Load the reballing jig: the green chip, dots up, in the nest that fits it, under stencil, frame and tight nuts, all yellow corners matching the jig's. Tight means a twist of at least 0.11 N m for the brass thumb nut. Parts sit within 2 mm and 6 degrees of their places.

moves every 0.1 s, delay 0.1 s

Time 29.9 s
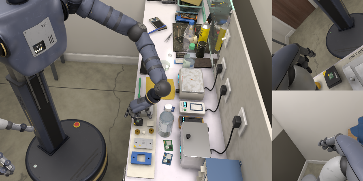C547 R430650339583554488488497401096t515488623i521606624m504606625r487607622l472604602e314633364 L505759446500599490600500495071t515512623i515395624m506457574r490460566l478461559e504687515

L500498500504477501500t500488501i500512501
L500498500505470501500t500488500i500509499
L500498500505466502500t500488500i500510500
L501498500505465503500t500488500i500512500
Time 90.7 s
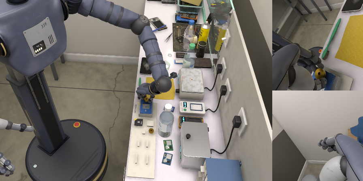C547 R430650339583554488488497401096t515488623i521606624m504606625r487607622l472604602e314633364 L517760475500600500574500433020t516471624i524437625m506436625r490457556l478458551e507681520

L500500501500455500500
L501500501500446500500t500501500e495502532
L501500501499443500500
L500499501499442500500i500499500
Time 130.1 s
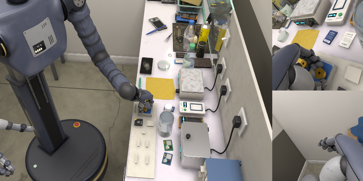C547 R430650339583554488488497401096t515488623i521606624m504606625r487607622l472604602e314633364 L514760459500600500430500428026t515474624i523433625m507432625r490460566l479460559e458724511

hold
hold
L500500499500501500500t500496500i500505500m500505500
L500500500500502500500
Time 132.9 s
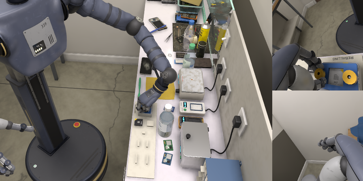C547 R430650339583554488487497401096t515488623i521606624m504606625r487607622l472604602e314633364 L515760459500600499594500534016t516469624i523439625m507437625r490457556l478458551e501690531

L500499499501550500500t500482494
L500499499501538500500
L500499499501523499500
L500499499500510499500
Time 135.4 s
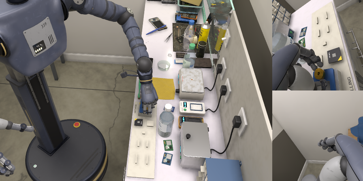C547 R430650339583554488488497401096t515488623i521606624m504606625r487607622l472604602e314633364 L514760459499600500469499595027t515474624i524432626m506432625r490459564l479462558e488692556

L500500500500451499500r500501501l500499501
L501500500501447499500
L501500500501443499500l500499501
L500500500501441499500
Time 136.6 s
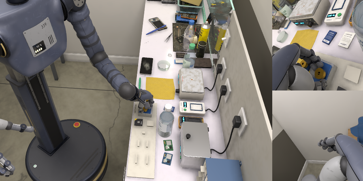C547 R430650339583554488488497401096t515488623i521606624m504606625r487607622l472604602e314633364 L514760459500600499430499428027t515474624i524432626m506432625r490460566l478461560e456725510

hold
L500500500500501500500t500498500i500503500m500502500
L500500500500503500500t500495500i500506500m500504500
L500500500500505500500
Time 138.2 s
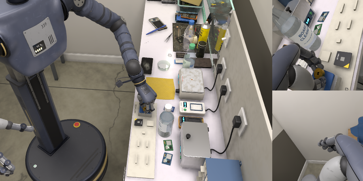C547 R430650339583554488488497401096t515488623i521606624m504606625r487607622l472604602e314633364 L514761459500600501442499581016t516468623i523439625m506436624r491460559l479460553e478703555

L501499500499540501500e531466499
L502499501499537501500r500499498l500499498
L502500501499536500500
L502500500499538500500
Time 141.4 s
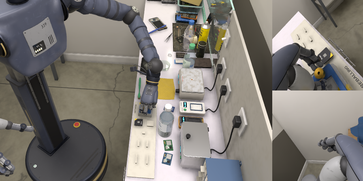C547 R430650339583554488488497401096t515488623i521606624m504606625r487607622l472604602e314633364 L515760459499600501518499598026t515473624i524432625m506433625r490459559l478460554e495687551

L499500499500463499500l500500503
L499500499500464500500r500500502
L499500499500461500500r500500502l500500502e475526503
L500500500500456499500
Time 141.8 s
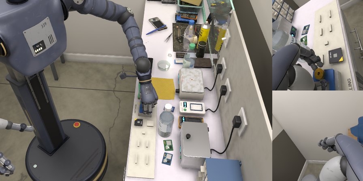C547 R430650339583554488488497401096t515488623i521606624m504606625r487607622l472604602e314633364 L514760459499600500463500593027t515474624i524432625m507432625r490461564l478460557e488692557

L501500500500451499500r500499502l501501502
L501500500501447499500
L500501500501443500500
L500500500501441500500e467539448
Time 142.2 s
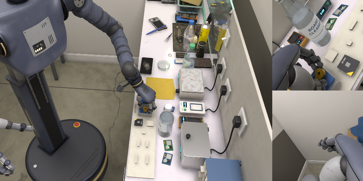C547 R430650339583554488488497401096t515488623i521606624m504606625r487607622l472604602e314633364 L515760459499600499410500544027t515474624i524432625m507432625r490460566l479461560e474708551

L500501500502441500500
L500500499502442500500
L499500499502445500500e483515436
L498500499502455500500
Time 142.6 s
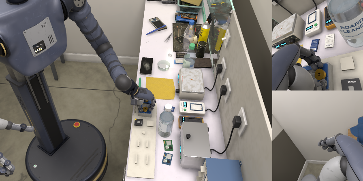C547 R430650339583554488487497401096t515488623i521606624m504606625r487607622l472604602e314633364 L515760459500600498408499461027t515474624i524432625m507432625r490460566l479461560e461722527

L498500499502468500500
L499500500501484501500
L499500501501495501500
hold
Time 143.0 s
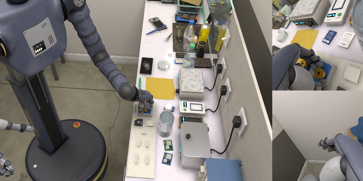C547 R430650339583554488488497401096t515488623i521606624m504606625r487607622l472604602e314633364 L515760459500600499430499429027t515474624i524432625m507432625r490460566l479461560e458724511

hold
L500500499500501500500t500496500i500505500m500504500
L500500499500502500500
L500500500500504500500i500505500m500504501
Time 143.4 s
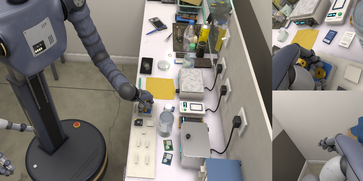C547 R430650339583554488488497401096t515488623i521606624m504606625r487607622l472604602e314633364 L514760459500600500430500429023t515472624i524435626m507434625r490460566l479461560e458724511

L500500500500508500500t500497501i499500500m500504501
L500500500500516500500t500501500i499502499m499500500
L500500500500526500500t500494498i499505498m500502498r500500499l500500499e507498530
L500501501500539500500t501488496i499509498m500505497r500500497l500500497
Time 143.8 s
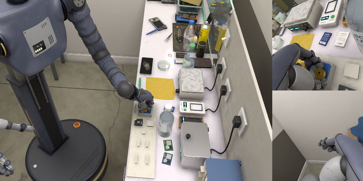C547 R430650339583554488488497401096t515488623i521606624m504606625r487607622l472604602e314633364 L515760459500600500418500443020t515471624i523436625m506436626r490460566l479461560e458724515

L500501500499550500500t501488496m500506497l501500497e517487558
L500500500499556500500t501487496m500506498r500500497
L500500501499557500500t501486496i499508498m500507498r500500497l501499498
L500500500500557501500t501484495i499508497l500500498
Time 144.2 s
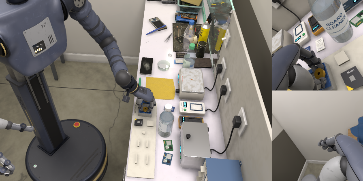C547 R430650339583554488488497401096t515488623i521606624m504606625r487607622l472604602e314633364 L514761459500600501401500514017t516469624i524438625m506437625r490460562l479461556e465719537

L500500500500557501500t501483495i498509497m500507497r500500497l500500498e537456543
L500500500499553501500i498509497r500500497l500500498
L499500500499549501500l500499498
L499500500499545501500r499499498l500499498
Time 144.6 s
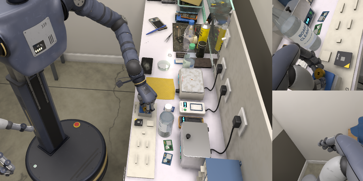C547 R430650339583554488488497401096t515488623i521606624m504606625r487607622l472604602e314633364 L514761459500600501442499581016t515469624i524438625m506437625r491460559l479460554e479702555

L500500501499540501500e530466500
L501500501499537501500
L501500501499537500500t503483494r500499499l500499499
L501500500499538500500
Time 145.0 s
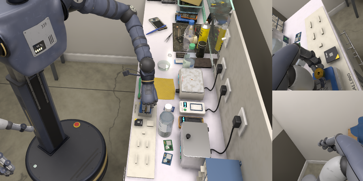C547 R430650339583554488487497401096t515488623i521606624m504606625r487607622l472604602e314633364 L515761459500600501497499600016t515469624i524438625m506437625r490459557l479459552e492688555

L500500500500539501500
L500500500500544501500t501484495r500499499
L500500500500551500500
L500500499500556500500
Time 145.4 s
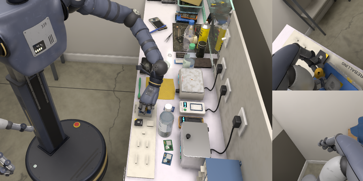C547 R430650339583554488488497401096t515488623i521606624m504606625r487607622l472604602e314633364 L515761459500600500556500583016t516468624i524438625m506437625r490458556l478458551e497688546

L500500499500557500500
L500500499500557500500
L500500499500557500500e511490448
L500500499501550500500
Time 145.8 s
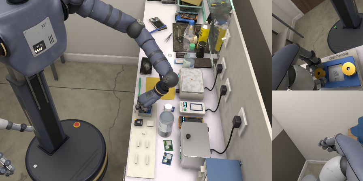C547 R430650339583554488487497401096t515488623i521606624m504606625r487607622l472604602e314633364 L515761459499600499599501513016t516469624i524438625m506438624r490458556l478458551e502689525

L500500500501538499500
L500500500500524499500
L500500500
hold
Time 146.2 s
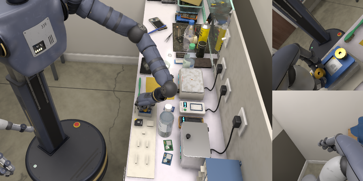C547 R430650339583554488488497401096t515488623i521606624m504606625r487607622l472604602e314633364 L515761459499600500594500465016t516469624i524438625m506438624r490458556l478458551e504686512

hold
Lt501484495r500499500
L500500500500498500500t500492498i499505499m500503499
L500500500500495500500t500501500i500499500m500499500r500501500
L500500500500488500500t500502500i500498500m500498500r500501500
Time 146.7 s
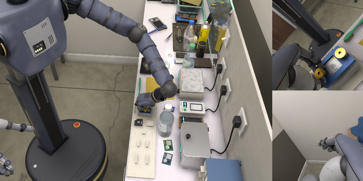C547 R430650339583554488488497401096t515488623i521606624m504606625r487607622l472604602e314633364 L515761459500600500594500466016t516469624i524438625m506437625r490457556l478458551e504686512

L500500500500479500500t500503500i500497500m500497500
L500500500500463500500e499502529
L499500501500449500500i500499500
L500500502500443500500i500498500r500500501l500500501
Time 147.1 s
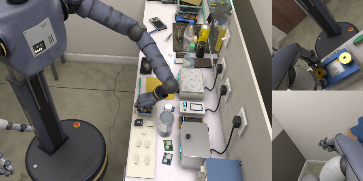C547 R430650339583554488488497401096t515488623i521606624m504606625r487607622l472604602e314633364 L515761459500600500600500498023t516472624i524435626m506434625r490458556l478458551e504687518

L500500502500442500500
L500500501499442500500t500501500m500499500r500500503l500501501e487497554
L500499500499443500500r500501504l501503503
L499499500499449500500t499501500l500501503
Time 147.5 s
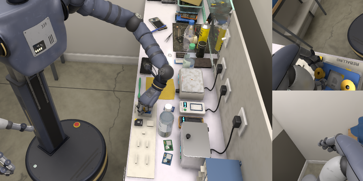C547 R430650339583554488488497401096t515488623i521606624m504606625r487607622l472604602e314633364 L515761459500600501567499574025t516473624i524433626m506434625r490458558l478459552e499688540

L499500500499456499500r500502504l500501503
L498500500500460499500r500502503e485504523
L498500499499461500500r500501503l501500502e476519518
L499500499499461500500e472526513
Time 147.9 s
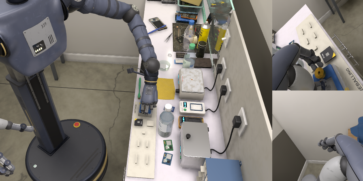C547 R430650339583554488488497401096t515488623i521606624m504606625r487607622l472604602e314633364 L515761459500600501505499600026t515474624i524433626m506433625r490461563l478461556e494687553

L500500500500460500500l500500502
L500500500500456499500r500499501l500500502
L500500499500452499500r500499501
L500500499501447499500r500499501
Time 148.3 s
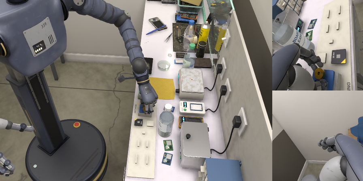C547 R430650339583554488488497401096t515488623i521606624m504606625r487607622l472604602e314633364 L514761459499600500447500585026t515474624i524433626m506433625r490460565l478461558e482699556

L501500500501443500500l500500501
L500500500501441500500
L500500500501441499500
L499501499502442500500e475525436
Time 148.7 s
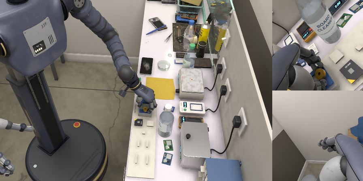C547 R430650339583554488488497401096t515488623i521606624m504606625r487607622l472604602e314633364 L515761459499600499402499519026t515474624i524433626m506433625r490460566l478461559e466717542

L499501499502443500500
L499500499502452500500
L498500499502464501500
L498500499501479501500
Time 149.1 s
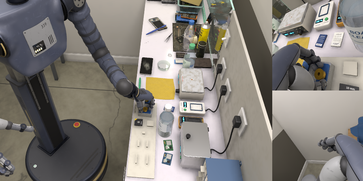C547 R430650339583554488487497401096t515488623i521606624m504606625r487607622l472604602e314633364 L515761459500600499418500443026t515474624i524433626m506433625r490460566l478461560e457724516

hold
hold
hold
L500500500500501500500t500499501i500503500m500502501
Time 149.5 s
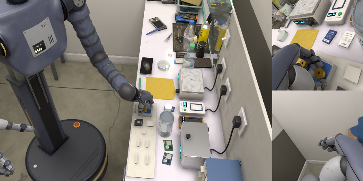C547 R430650339583554488488497401096t515488623i521606624m504606625r487607622l472604602e314633364 L514761459500600500430500428026t515474624i524433626m506433625r490460566l478461560e456724510

L500500500500502500500t500496501i500506500m500504501
L500500500500504500500i500506500m500505500
L500500500500508500500t500498499i500502499m500501499e504499510
L500500500500516500500t501494498i499503499m500502499l501500499
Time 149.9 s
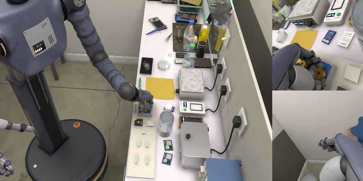C547 R430650339583554488488497401096t515488623i521606624m504606625r487607622l472604602e314633364 L515761459500600500428500431020t515471625i524437626m506436626r490460566l478461560e456725511

L500500500500526500500t501488497i499506498m500505498r500500497l501500497
L500500500500539500500t501482495i498509497m500508497
L500499501500550500500t501482494i498510497m499508497r500500497l500500497e517488558
L500499501499556500500t501481494i498511497m499509497r500500497l500500498
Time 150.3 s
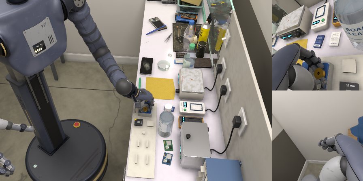C547 R430650339583554488488497401096t515488623i521606624m504606625r487607622l472604602e314633364 L514761459500600500407500463017t515469624i524437625m506437625r490460563l479460557e459724523

L501500501499557500500l500500498
L501500500499557500500r500500497l501499498e533464553
L500500500499556500500t501483494i499510497m501507497l501499498
L500499500499553501500t500484495i499509497m501506497r499500497l500499498
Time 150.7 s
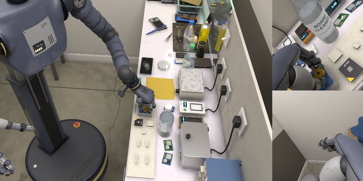C547 R430650339583554488488497401096t515488623i521606624m504606625r487607622l472604602e314633364 L514761459500600501410500544016t516469624i523438625m505438625r491460560l479460554e470712548

L500500500499550501500t500485495i499508497l500500498
L500500500499545501500t500486496i498507498r500499498l500500498
L501499500499540501500t501486496m500506498l500499499e531466499
L501499500499537500500m500507498
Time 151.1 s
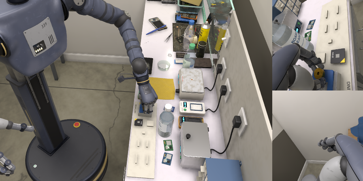C547 R430650339583554488488497401096t515488623i521606624m504606625r487607622l472604602e314633364 L514761459500600501464499593016t514469624i524439625m506437625r490460557l479459552e485695557

L501500501500537500500r499499499l500499499
L501500500500538500500m500506498
L501500500500539501500
L501500500500544501500t500487496r500498499
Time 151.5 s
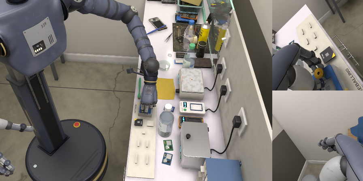C547 R430650339583554488488497401096t515488623i521606624m504606625r487607622l472604602e314633364 L515761459501600501519499598016t515469624i524438626m506438625r490458556l478458551e494688552

L500500500500551500500
L500500499500556500500t499488497m500505498r500499500
L500500499501558501500t499489497
L500500499501558501500i499507498
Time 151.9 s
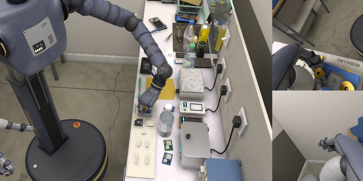C547 R430650339583554488487497401096t515488623i521606624m504606625r487607622l472604602e314633364 L515761459501600499579500561016t516469624i524438626m506438625r490457556l478458550e499690536

L500500499501557500500e511491448
L500499499501550500500
L500499499501539500500t499489497i499506498m500504499
L499499499501524500500
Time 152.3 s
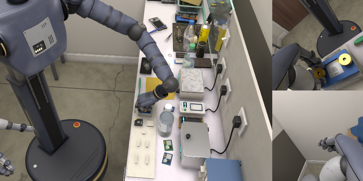C547 R430650339583554488487497401096t515488623i521606624m504606625r487607622l472604602e314633364 L515761459500600499599500485017t515469624i524438626m506438625r490457556l478458550e504687516

L499500499501510500500
Lt498490497
hold
hold
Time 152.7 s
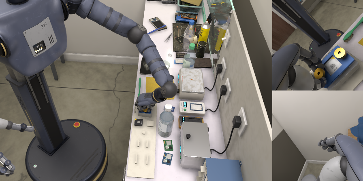C547 R430650339583554488488497401096t515488623i521606624m504606625r487607622l472604602e314633364 L515761459499600500594500465017t515469624i524438626m506438625r490457556l478458550e504687511

L499499500500499500500t499495499i499503499m500502499
L499499500500497500500t501500500i500499500m500499500
L499500499500491500500t500501500i500498500m500498500
L500500500500483500500t500502500i500497500m500497500
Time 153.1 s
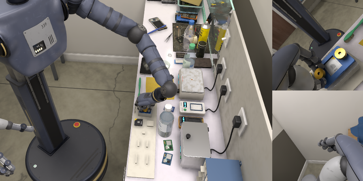C547 R430650339583554488488497401096t515488623i521606624m504606625r487607622l472604602e314633364 L515761459499600500594500467018t515470625i524437626m506437625r490457556l478458550e504687512

L500500501500469500500t500503500i500497500m500496500e500501523
L500500501500454499500t500503500i500497500
L500500501500445500500m500498500
L500500502500442500500r500502504l500501503
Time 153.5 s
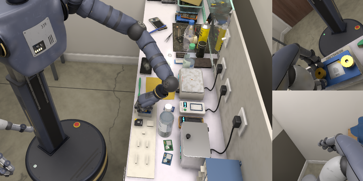C547 R430650338583554488488497401096t515488623i521606624m504606625r487607622l472604602e314633364 L515761458500600500599500510026t515474625i524433626m506433625r490457556l478458550e503688521

L500500502500442500500r500501503e487500555
L500500501499442500500
L500500500499446500500r500500502l501502503
L499500500499453500500l501502503
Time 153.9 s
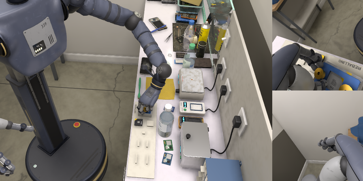C547 R430650339583554488488497401096t515488623i521606624m504606625r487607622l472604602e314633364 L515761459500600501557499582027t515475625i524433626m506432625r490458559l478459553e498689543

L499500500499458500500r500500502l501501503e488498526
L499500500499461500500r500500502l501501502e483508520
L499499500500463499500r500500502l500500502
L499500500500464499500r500500502l500500502
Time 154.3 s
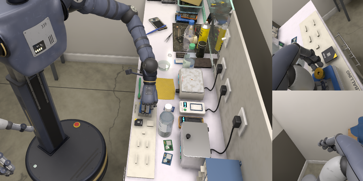C547 R430650339583554488488497401096t515488623i521606624m504606625r487607622l472604602e314633364 L515761459499600500496500600027t515475625i524432626m506432625r490458562l479461557e492689555

L500500499500462500500r500500502e475526503
L500500499500456500500r500500502l500500502
L500500500500451499500
L500500500501447499500r500501501
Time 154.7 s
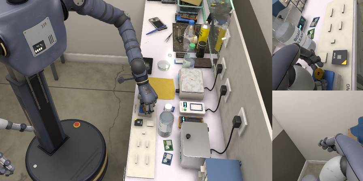C547 R430650339583554488488497401096t515488623i521606624m504606625r487607622l472604602e314633364 L514761459499600500442499581027t515475625i524432626m506432625r490458564l479461559e482699556

L501500500501443499500
L500500499501442499500r500501501e468539448
L499501499501442500500
L500500499502441500500
